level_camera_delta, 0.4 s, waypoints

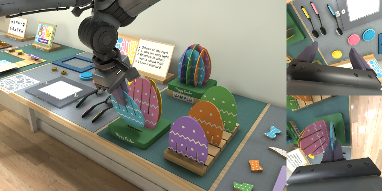R -51 344 644, 23 93 30, -56 37 -74, 6. L -143 287 939, 0 100 0, -39 0 92, 94. Base. Camera 491, 1 46 89, 100 -1 0

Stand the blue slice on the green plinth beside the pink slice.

R502516504500500500494 L500500500 B500500500
